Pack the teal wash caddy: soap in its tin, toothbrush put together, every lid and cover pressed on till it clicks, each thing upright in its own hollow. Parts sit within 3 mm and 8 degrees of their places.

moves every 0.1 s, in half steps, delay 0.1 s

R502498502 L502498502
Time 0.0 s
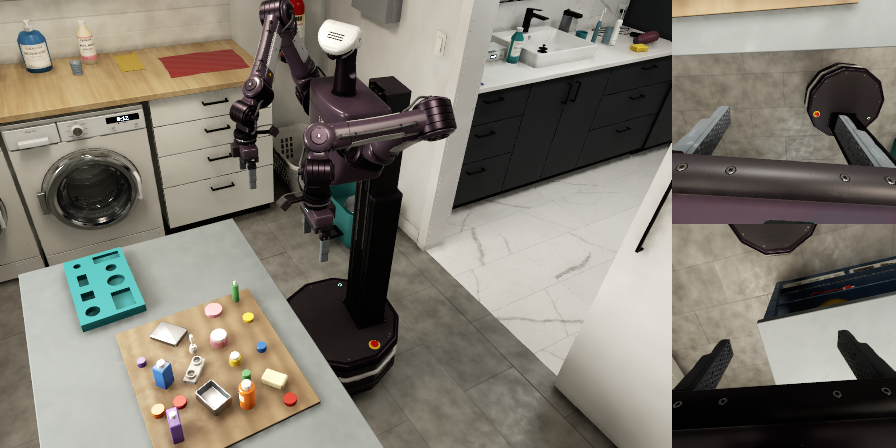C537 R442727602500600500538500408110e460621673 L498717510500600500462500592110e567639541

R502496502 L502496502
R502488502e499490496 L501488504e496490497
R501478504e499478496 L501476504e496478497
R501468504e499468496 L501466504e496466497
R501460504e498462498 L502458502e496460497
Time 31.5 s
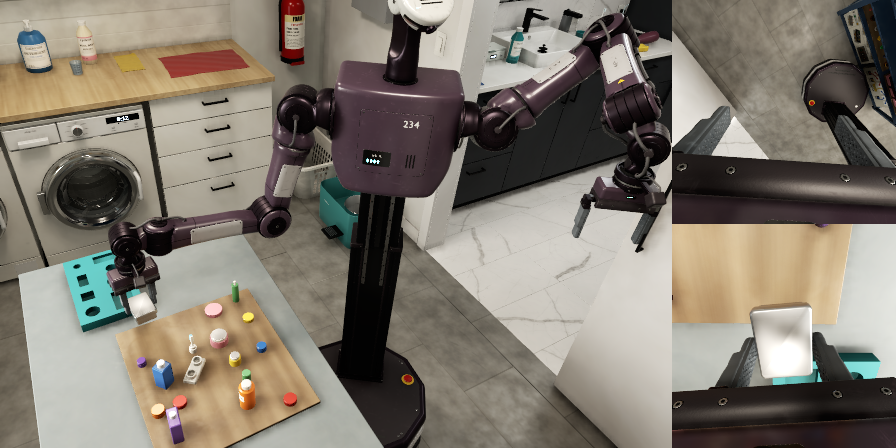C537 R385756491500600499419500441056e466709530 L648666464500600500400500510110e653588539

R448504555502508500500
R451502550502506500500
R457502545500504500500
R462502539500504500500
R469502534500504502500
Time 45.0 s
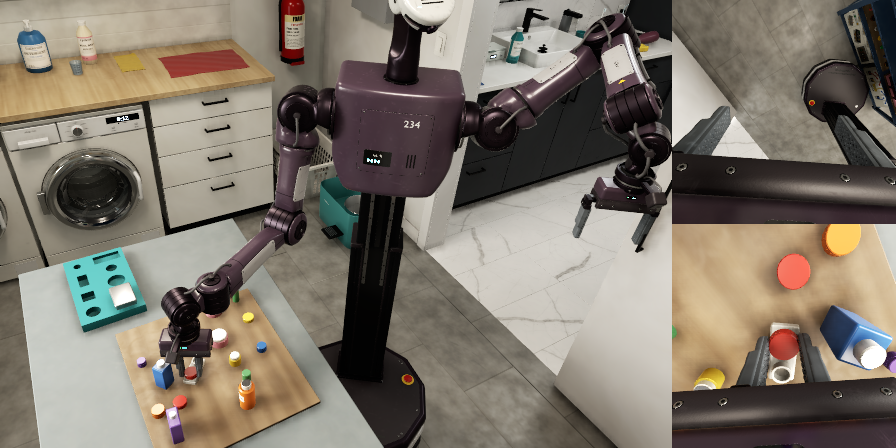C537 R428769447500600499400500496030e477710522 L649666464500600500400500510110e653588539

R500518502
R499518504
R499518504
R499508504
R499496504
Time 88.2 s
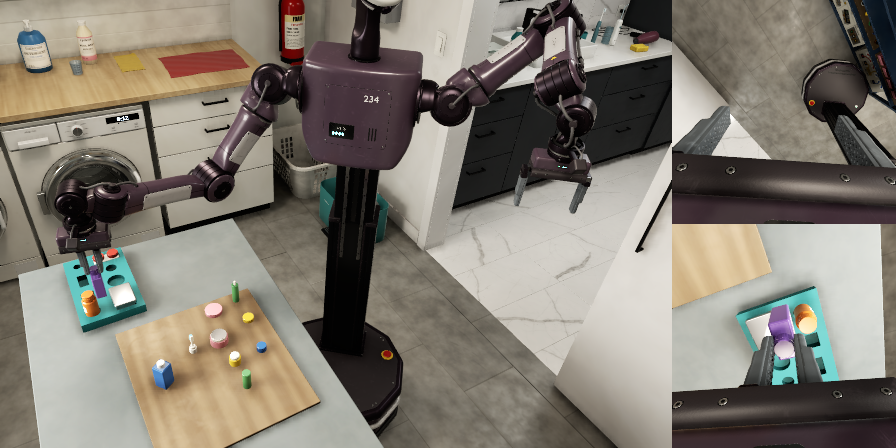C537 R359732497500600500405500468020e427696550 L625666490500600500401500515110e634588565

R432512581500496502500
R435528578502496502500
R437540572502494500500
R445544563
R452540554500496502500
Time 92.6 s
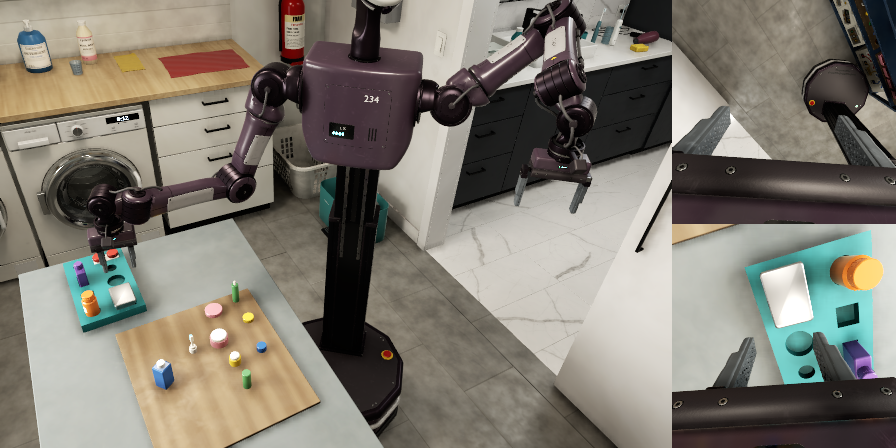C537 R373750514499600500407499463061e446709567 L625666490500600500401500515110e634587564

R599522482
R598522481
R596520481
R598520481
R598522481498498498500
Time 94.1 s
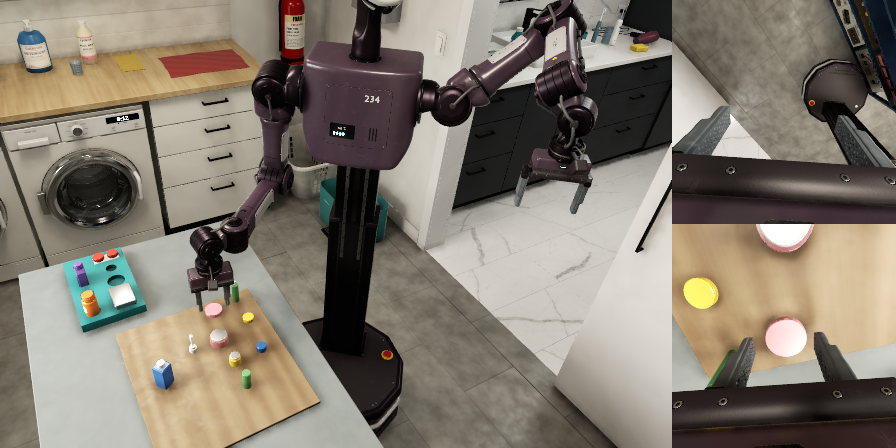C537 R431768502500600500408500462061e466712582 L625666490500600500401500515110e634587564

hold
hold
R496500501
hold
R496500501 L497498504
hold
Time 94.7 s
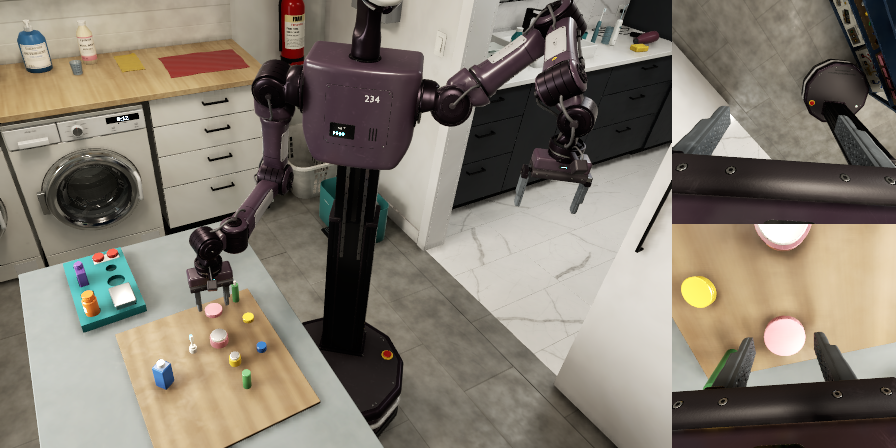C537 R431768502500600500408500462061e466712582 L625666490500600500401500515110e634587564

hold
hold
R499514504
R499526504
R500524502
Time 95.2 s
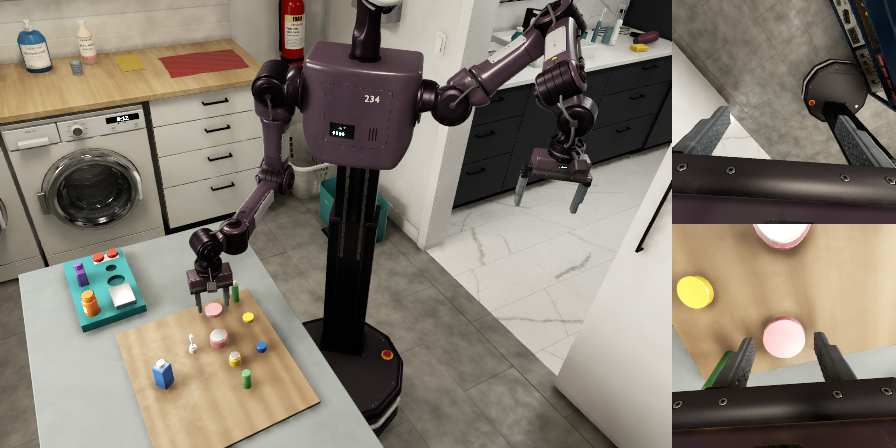C537 R431771502500600500408500462061e468712581 L625666490500600500401500515110e634588564

R500516502
R498508502
hold
hold
R500498502500500500460
R500498502500500500460
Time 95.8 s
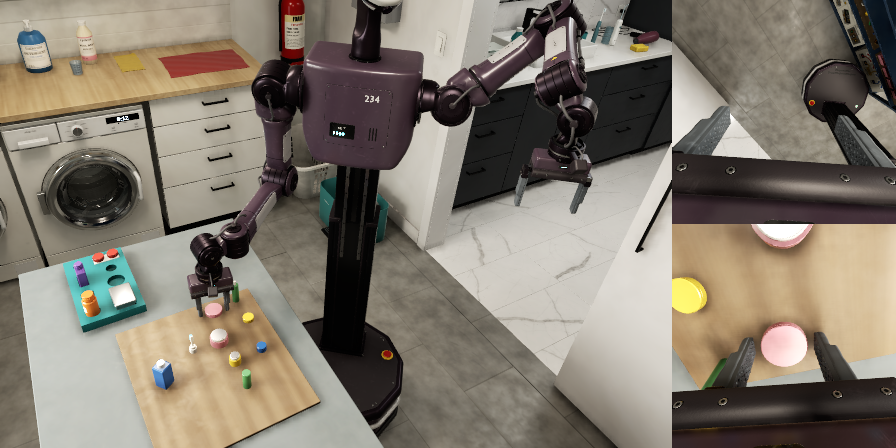C537 R431773502500600500408500462061e469712581 L625666490500600500401500515110e634588564

R498500502500500500460
hold
hold
R498500502500500500460
R500500502500500500490
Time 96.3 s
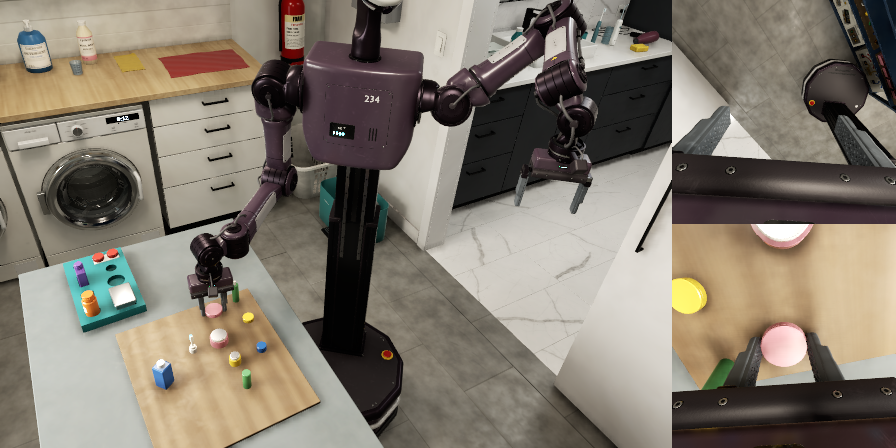C537 R431773502500600500408500462046e469712581 L625666490500600500401500515110e634587564

R500498502500500500490
R500496502500500500490
R501482492
R505468478
R513460451
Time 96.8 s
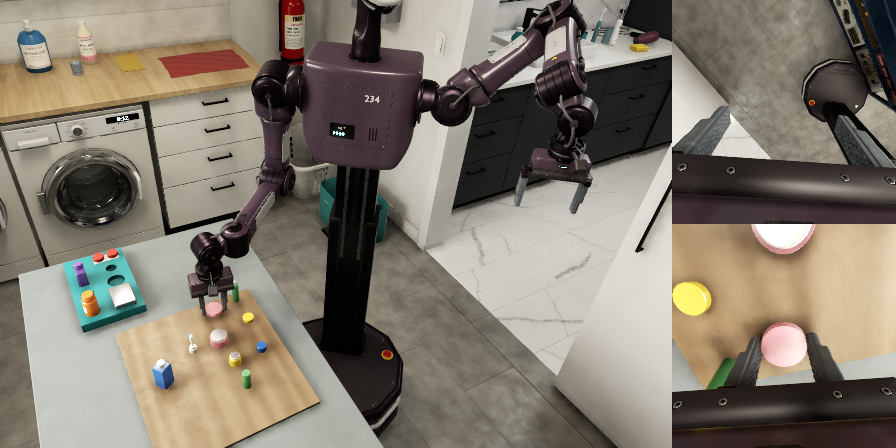C537 R432769500499600500408499462046e466712580 L625666490500600500401500515110e634587564

R522458428
R523464424
R519472434
R517486448498500498500
R513498463
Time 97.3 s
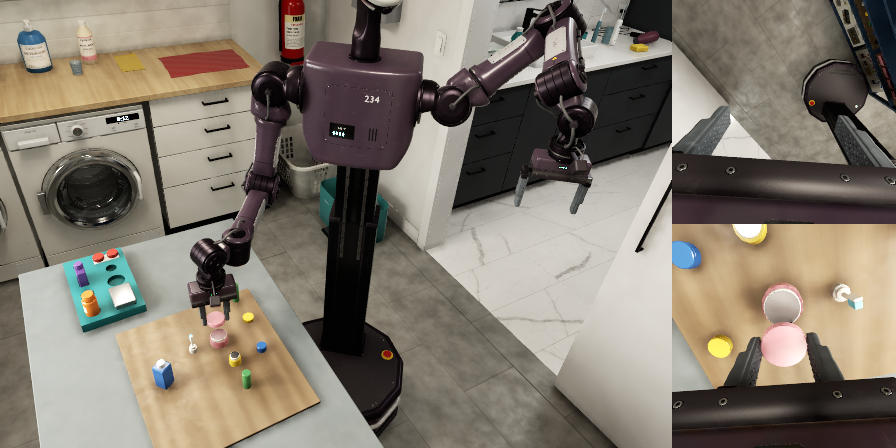C537 R438761481500600501408500462046e458711565 L625666490500600500401500515110e634588564

R506500483
hold
hold
hold
R501506494488500496500
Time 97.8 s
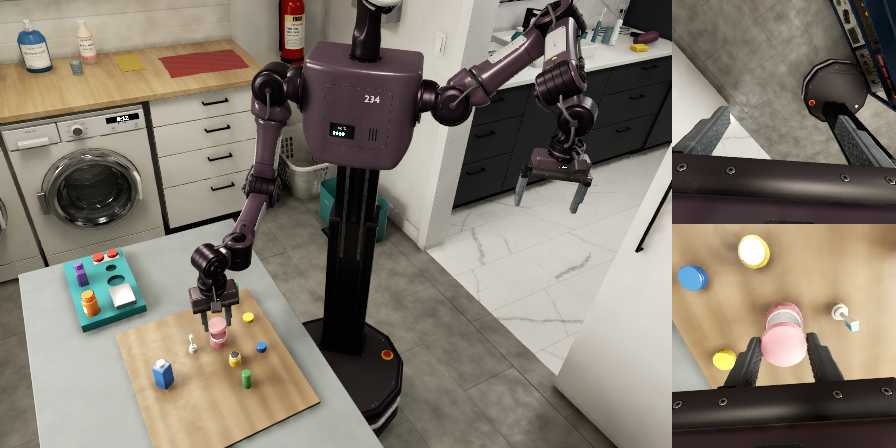C537 R439761479500600500408500462046e459711563 L625666490500600500401500515110e634588565

R504514488479500491500
R503514494485500494500
R500508500
R498508502
R498510500
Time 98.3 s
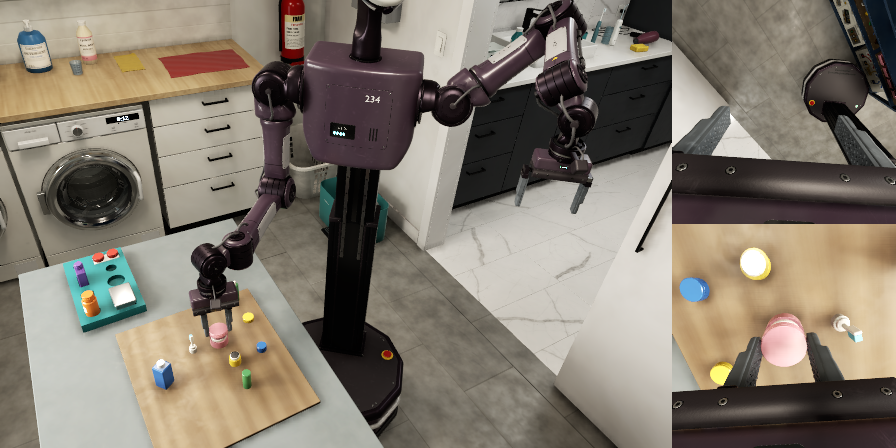C537 R439765477504599490408500462046e469712563 L625666490500600500401500515110e634588565

R500506498
R500502498
R502502498504500503500
R502502500510500503500
R498504502514500504500
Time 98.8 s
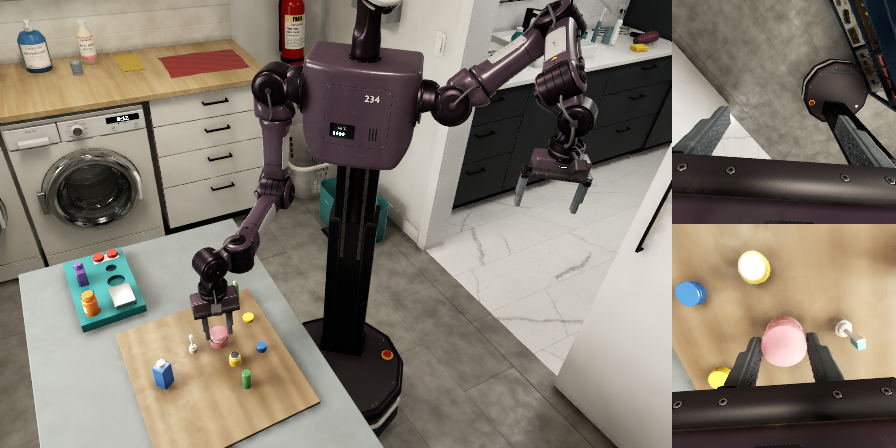C537 R440766476503600492408500462046e468712562 L625666490500600500401500515110e634588565

R496506501514500504500
R498512502508500503500
R500516502
R499520504
hold
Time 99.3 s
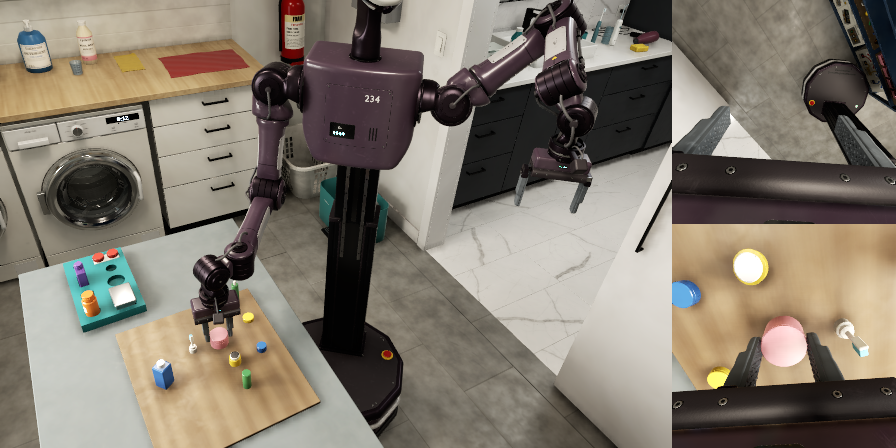C537 R440767475500600500408500462046e463711559 L625666491500600500401500515110e634587564

R497508504
R499496504
R499484504
R499476504
R499482504
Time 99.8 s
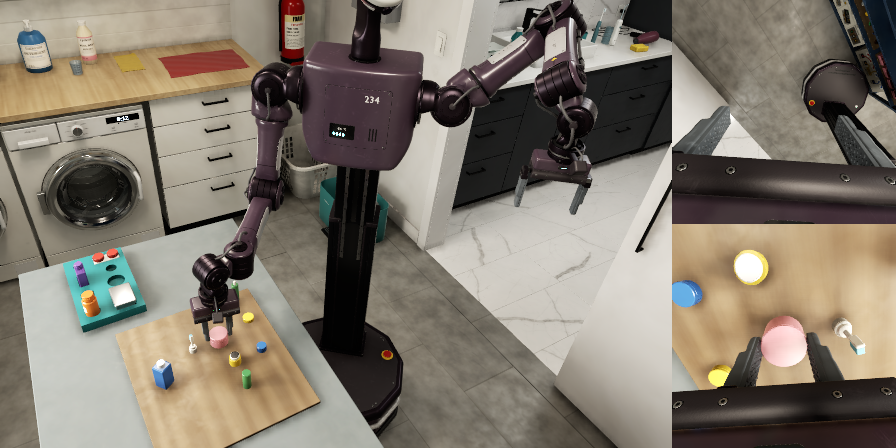C537 R440765475500600500408500462046e461711560 L625666489500600500401500515110e634588565

hold
R500498502
hold
hold
hold
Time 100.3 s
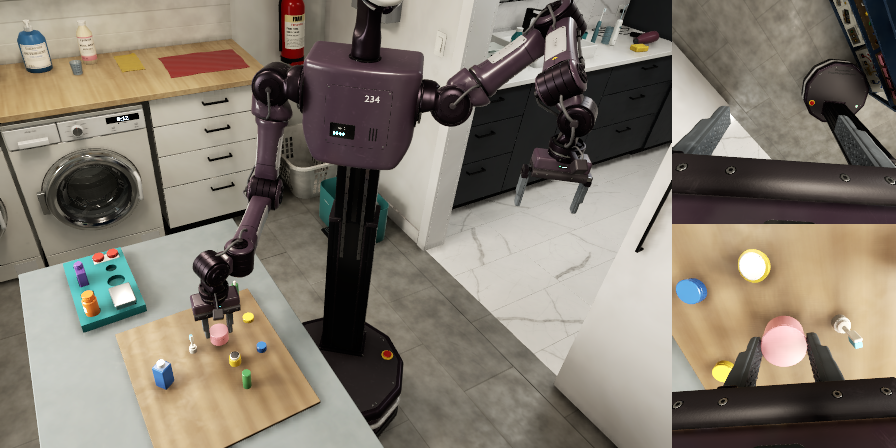C537 R440764476500600500408500462046e461711560 L625666490500600500401500515110e634588565

hold
hold
R486484510
R469472520
R443476534
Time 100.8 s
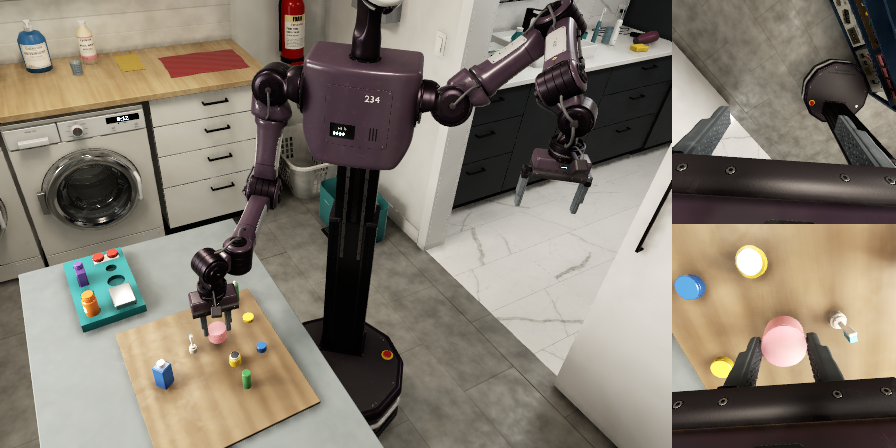C537 R437761477500600500408500462046e459711561 L625666490500600500401500515110e634588565

R420486550
R413490557
R411492556
R412492554
R412492554
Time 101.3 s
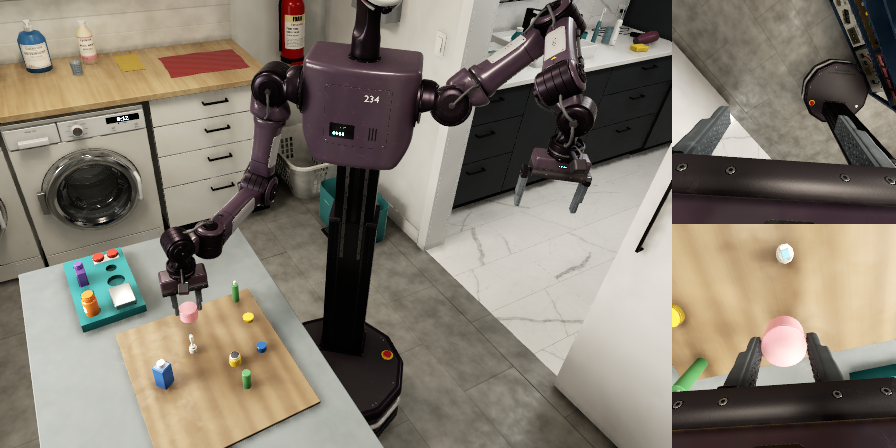C537 R413758492500600500408500462046e455711568 L625666490500600500401500515110e634588565

R414492555
R414492555
R411492556
R412490554
R412492554500502502500
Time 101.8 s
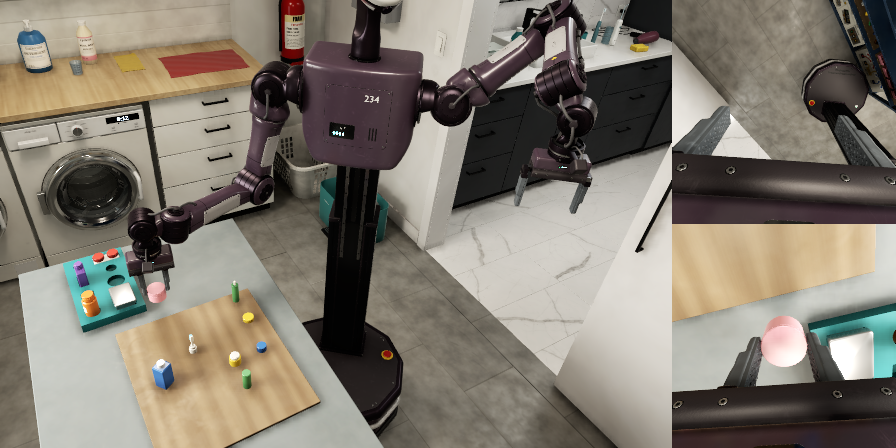C537 R389756506500600500408500462046e451711568 L625666490500600500401500515110e634588565

R412496554
R412498554
R416500555
R422500550
R431504543
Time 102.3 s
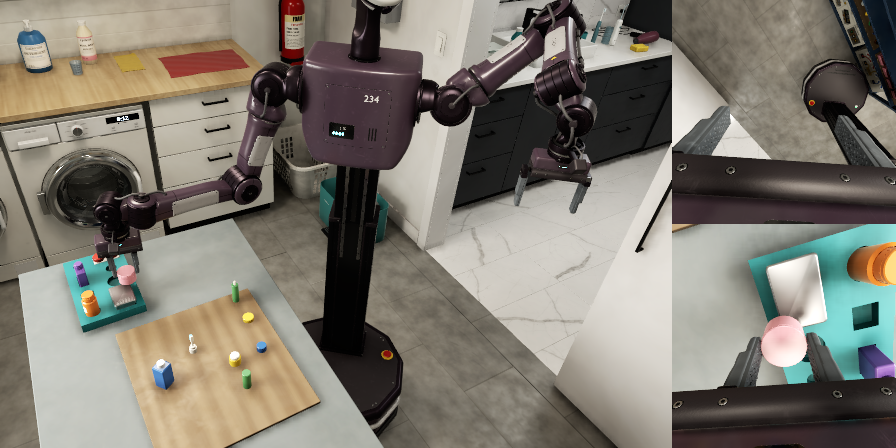C537 R365756521500600500407500462046e442708564 L625666490500600500401500515110e634588564

R449512533
R469518522
R486512512
hold
R502498500500500500500
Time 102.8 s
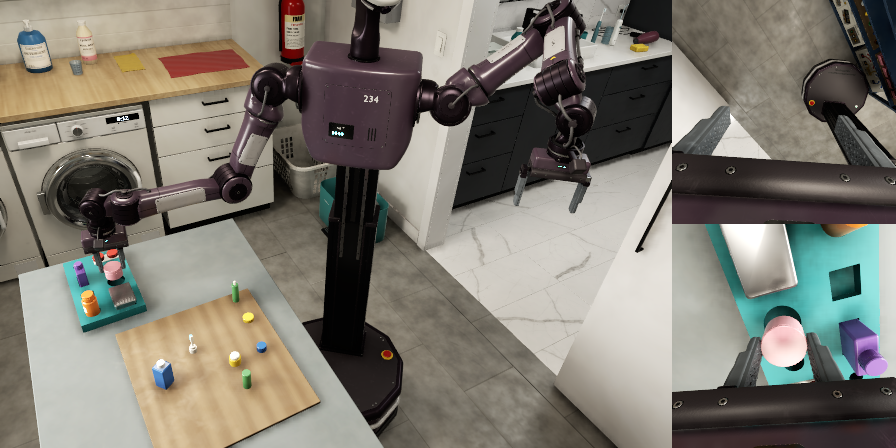C537 R357759526500600500407500463046e438706562 L624666490500600500401500515110e634588564

hold
hold
R503508496
R505518493
R503520494
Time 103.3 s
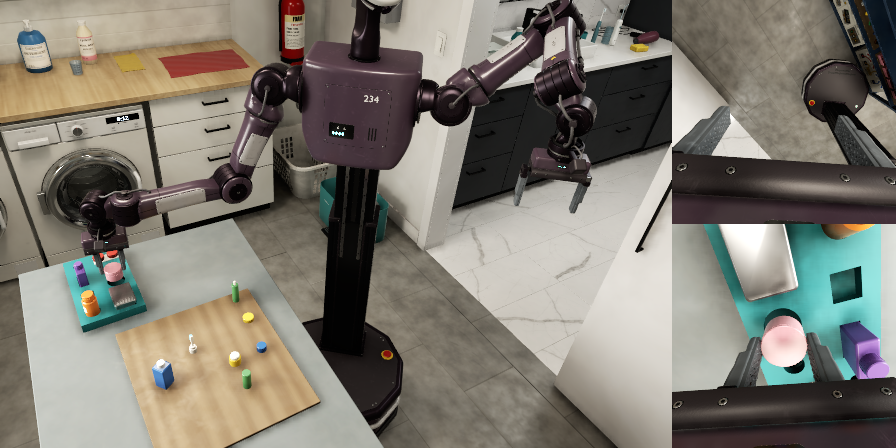C537 R357761525500600500407500463046e438706561 L625666490500600500401500515110e634588564

R502516500
R502514502
R500516502
R500512502
R500508502
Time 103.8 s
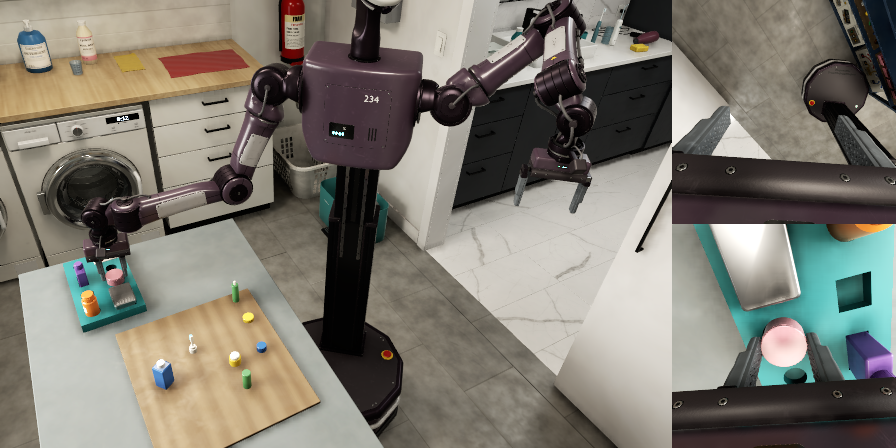C537 R358766524500600500407500463046e439705559 L625666490500600500401500515110e634588565

hold
hold
hold
R500502502500500500510
hold
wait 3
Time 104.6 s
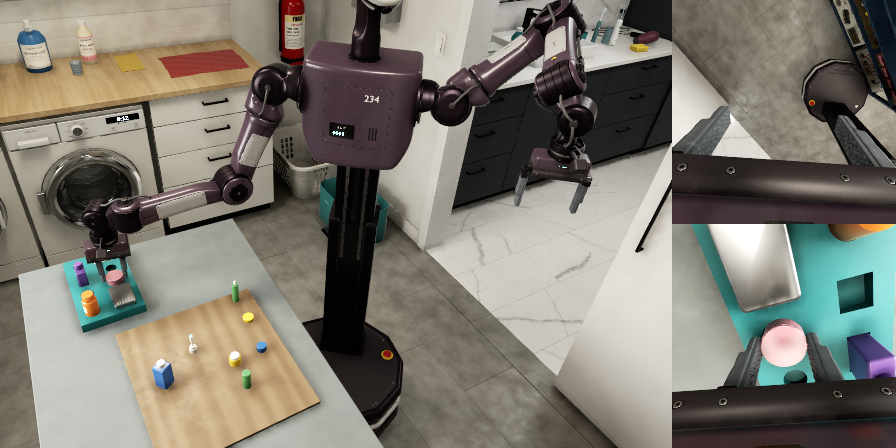C537 R358767524500600500407500463052e439705559 L625666490500600500401500515110e634588564

hold
R502494502
R504476503
R510458499
R536450491
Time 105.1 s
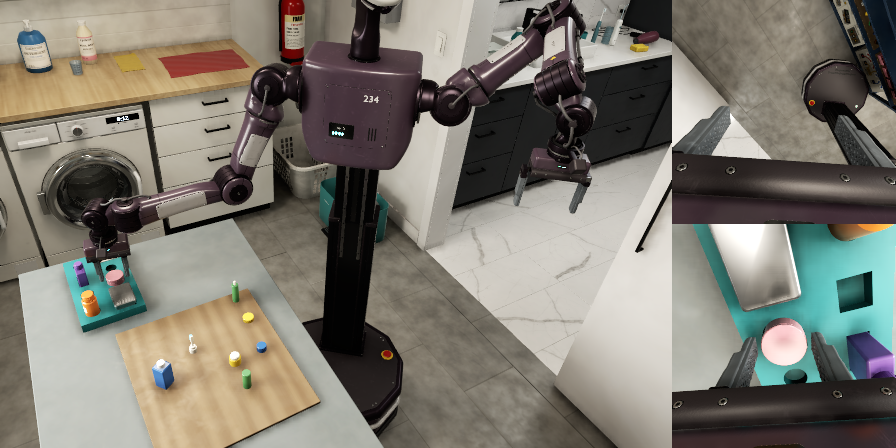C537 R358763524500600500407500463056e439706561 L624666490500600500401500515110e634588565

R567456483500500500488
R588476478
R598494475e554520534
R603504472e554516534
R603506472e546512533
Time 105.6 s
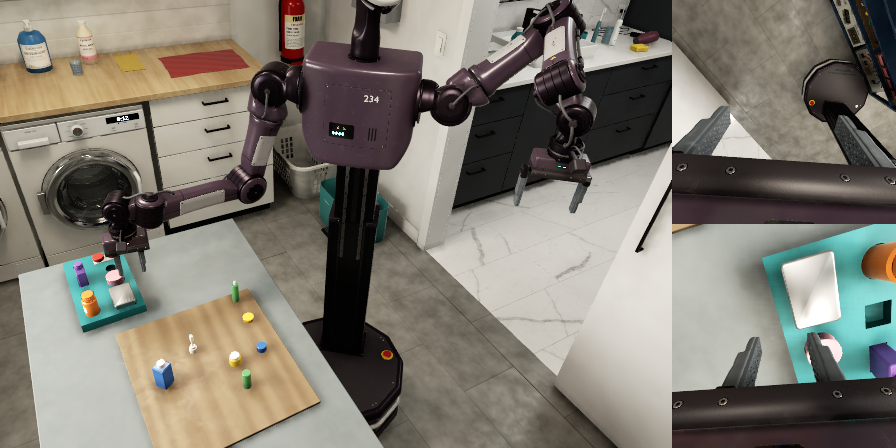C537 R379756518499600500407499462044e452711571 L625666490500600500401500515110e634587564

R601508474e540508532
R599508473e534504531
R599508473e528502530
R599510473
R599508473
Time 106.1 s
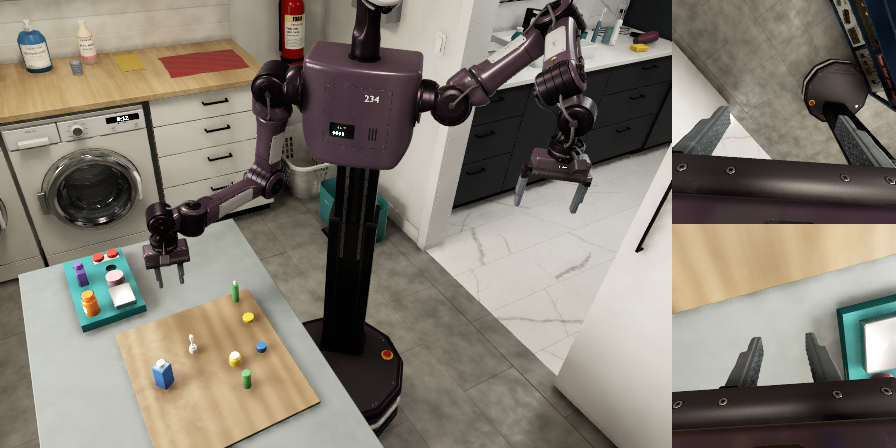C537 R407758510499600500407499462044e461712581 L625666490500600500401500515110e634587564

R599508473
R598508475
R596508475
R597508473
R597510473500498498500
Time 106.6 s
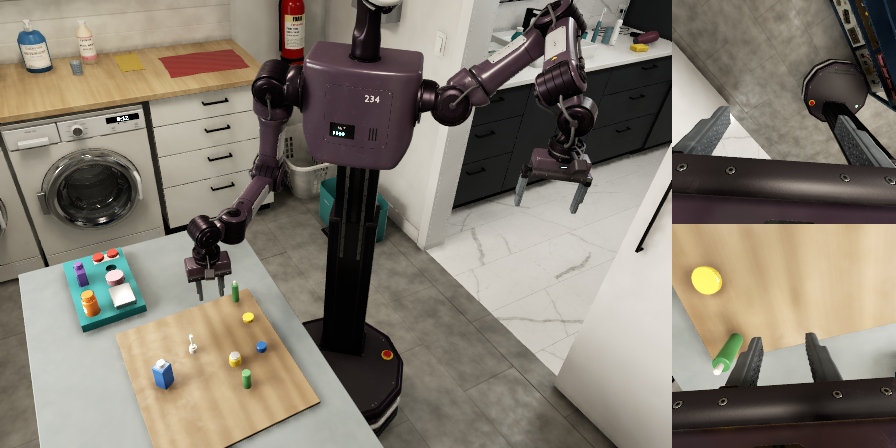C537 R433761503499600500407499463044e461712585 L625666490500600500401500515110e634587564

R588510476
R573514480
R546524488
R523530495
R508520499
